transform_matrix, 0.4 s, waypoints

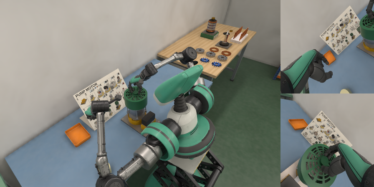R 431 -7 281, 0 -1 -100, 96 26 0, 33, tips 16 23 125, 25 71 125, 6 69 125, -10 43 56, -22 42 51. L 382 328 332, -1 0 -100, -99 17 1, 14, tips 15 -27 124, 15 -68 126, 6 -44 74, -10 -40 66, -21 -40 59. Base. Camera -197 633 1056, 51 -55 -66, -75 -66 -3
right matrix: -0.263 0.965 0.002 0.431 0.965 0.263 -0.006 -0.007 -0.007 0.001 -1.000 0.281; gripper: 0.033; thumb: 0.016 0.023 0.125; index: 0.025 0.071 0.125; middle: 0.006 0.069 0.125; ring: -0.010 0.043 0.056; little: -0.022 0.042 0.051
left matrix: -0.172 -0.985 -0.008 0.382 -0.985 0.172 -0.003 0.328 0.004 0.008 -1.000 0.332; gripper: 0.014; thumb: 0.015 -0.027 0.124; index: 0.015 -0.068 0.126; middle: 0.006 -0.044 0.074; ring: -0.010 -0.040 0.066; little: -0.021 -0.040 0.059
base: 0.000 0.000 0.000

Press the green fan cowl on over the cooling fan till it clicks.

right matrix: -0.263 0.965 0.002 0.430 0.965 0.263 -0.007 -0.007 -0.007 0.000 -1.000 0.294; gripper: 0.043; thumb: 0.016 0.017 0.124; index: 0.024 0.077 0.125; middle: 0.006 0.075 0.125; ring: -0.010 0.041 0.063; little: -0.021 0.040 0.057
left matrix: -0.172 -0.985 -0.008 0.382 -0.985 0.172 -0.003 0.329 0.004 0.008 -1.000 0.331; thumb: 0.015 -0.026 0.124; index: 0.015 -0.067 0.126
